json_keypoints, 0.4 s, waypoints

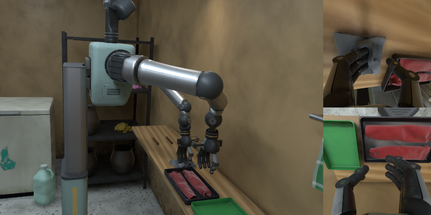R 471 -272 145, 0 0 -100, -9 100 0, 39, tips 0 -29 145, 23 28 147, 0 27 147, -23 27 147. L 499 36 37, 1 -27 -96, 14 -95 27, 43, tips 0 31 145, 23 -30 147, 0 -30 147, -23 -29 147. Base. Camera -122 -1311 691, 31 92 -23, 95 -30 6
{"right": {"points": [470.2, -271.9, 264.6, 473.3, -300.9, 144.6, 467.8, -242.6, 144.6], "thumb": [0.0, -29.0, 145.0], "index": [23.0, 28.0, 146.7], "middle": [0.0, 27.3, 146.9], "ring": [-23.0, 27.2, 147.0]}, "left": {"points": [497.4, 68.6, 152.7, 503.2, 6.3, 45.6, 494.2, 66.2, 28.8], "thumb": [0.0, 30.9, 145.3], "index": [23.0, -29.6, 146.7], "middle": [0.0, -29.6, 146.8], "ring": [-23.0, -29.5, 146.8]}, "base": [0.0, 0.0, 0.000]}

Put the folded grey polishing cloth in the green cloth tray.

{"right": {"points": [470.5, -272.4, 264.9, 473.5, -301.6, 144.9, 468.1, -242.9, 144.9], "thumb": [0.0, -29.3, 145.0], "index": [23.0, 27.4, 146.7], "middle": [0.0, 27.5, 146.9], "ring": [-23.0, 27.4, 146.9]}, "left": {"points": [500.4, 53.9, 152.2, 506.4, -18.1, 50.6, 496.6, 44.9, 27.9], "thumb": [0.0, 32.9, 145.2], "index": [23.0, -31.4, 146.6], "middle": [0.0, -31.6, 146.9], "ring": [-23.0, -31.3, 146.8]}, "base": [0.0, -0.7, 0.000]}
